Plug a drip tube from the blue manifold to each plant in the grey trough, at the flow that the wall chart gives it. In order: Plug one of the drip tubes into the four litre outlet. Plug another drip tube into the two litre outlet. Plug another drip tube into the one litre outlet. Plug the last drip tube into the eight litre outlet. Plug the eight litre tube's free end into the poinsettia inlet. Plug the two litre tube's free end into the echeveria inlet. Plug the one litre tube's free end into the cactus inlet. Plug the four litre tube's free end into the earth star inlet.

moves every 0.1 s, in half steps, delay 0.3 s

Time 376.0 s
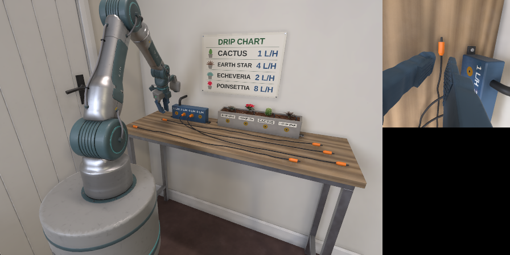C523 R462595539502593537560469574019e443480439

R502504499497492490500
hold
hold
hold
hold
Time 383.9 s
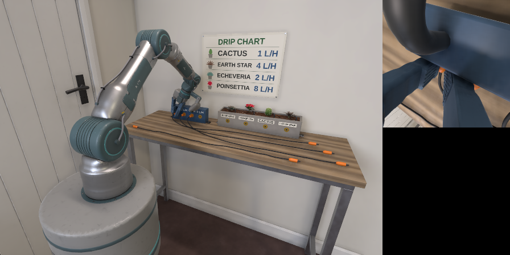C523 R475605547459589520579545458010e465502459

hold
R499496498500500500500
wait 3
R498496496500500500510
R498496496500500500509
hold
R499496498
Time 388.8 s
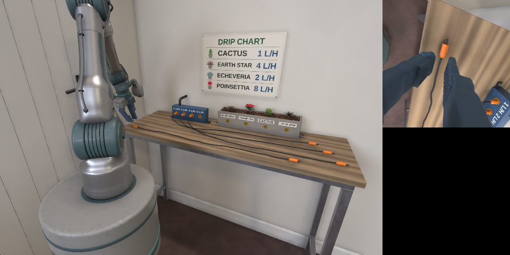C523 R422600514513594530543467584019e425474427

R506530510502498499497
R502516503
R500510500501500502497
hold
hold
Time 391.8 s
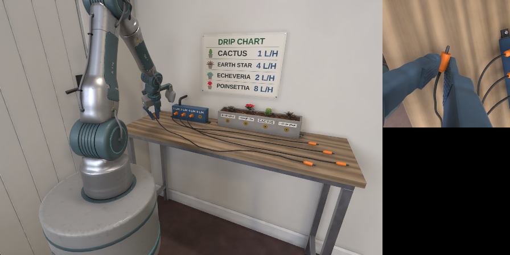C523 R453597515494591542586483549011e439472423

R568498498496528524500
R568500498494528523500
R570502500494528523500
R569502499493528523500
R568504501493528523500
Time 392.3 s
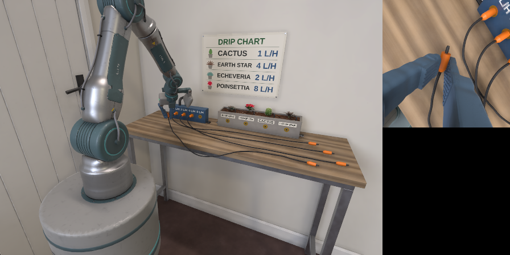C523 R471597515484589543597505525011e449474425

R568506502490528523500
R568510502488528522500
R566514504487528521500
R563516506487528522500
R561520511486528521500
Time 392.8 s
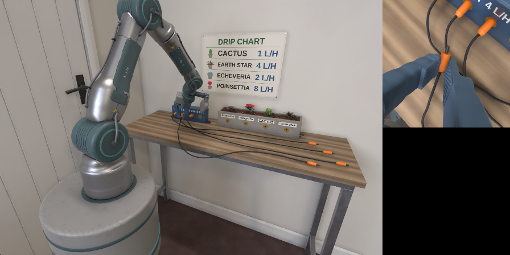C523 R491599516475588541596529496011e463481431

R555524513486528520500
R537524512488524514500
R521518510489518510500
R507508506
R501502502499502503500
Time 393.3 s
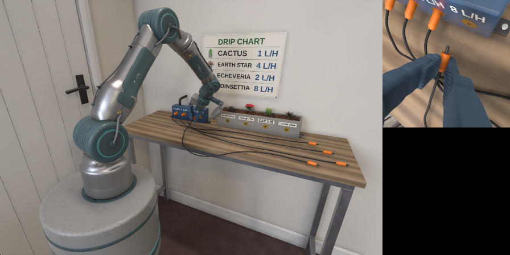C523 R505604519469587538586543472010e473489437

hold
R497498499
hold
hold
hold
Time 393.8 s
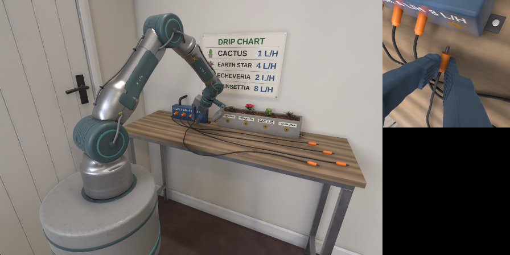C523 R507606520468587536582545465010e477492439

R496498500
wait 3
R504494509493500503500
R508492518484500508500
R510494522480500509500
R509494520484500509500
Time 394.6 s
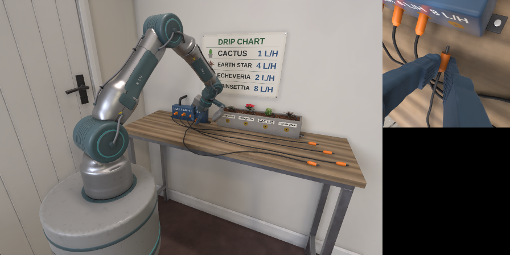C523 R506606520467587536582545465010e477493440

R508494516492502506500
R506496513
R502496510500500500500
R502498508
R503498505
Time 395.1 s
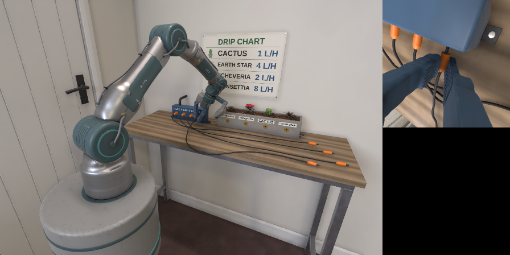C523 R509605525462589525579546459010e480500446

hold
hold
hold
R502496508
R506496513
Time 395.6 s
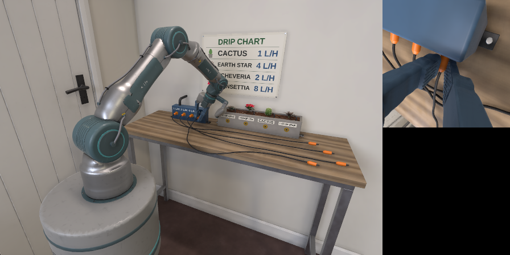C523 R510605527461589525579546459010e481501447

R508496516
R508498518
hold
hold
R499498503
R497498497
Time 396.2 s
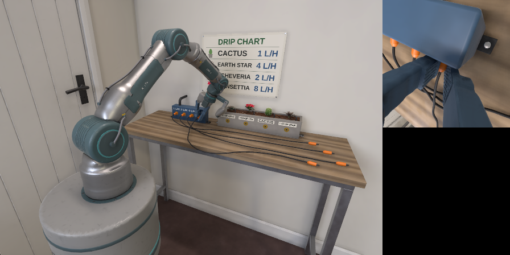C523 R511605528461589524579546459010e482503449

hold
hold
R497496497500500500510
R497496497500500500508
hold
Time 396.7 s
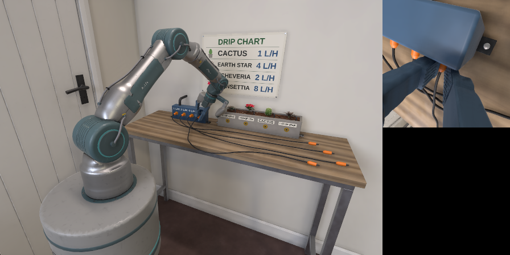C523 R511605528462589525579546459010e481502448

hold
R499496498
R504490494
R510482489
R512474474505496496500
